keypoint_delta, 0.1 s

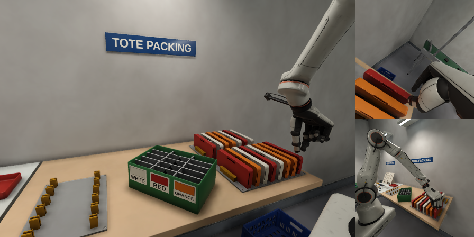R 513 282 674, 1 100 0, 93 -1 36, 4, tips 21 48 177, 22 85 178, 9 62 105, -14 57 94, -30 56 84. Base. Camera 395, 0 24 97, 100 -2 0

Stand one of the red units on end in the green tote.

R500504500496500498505500501t500498500i499502500m500500499r500500500l500500500 B500500500
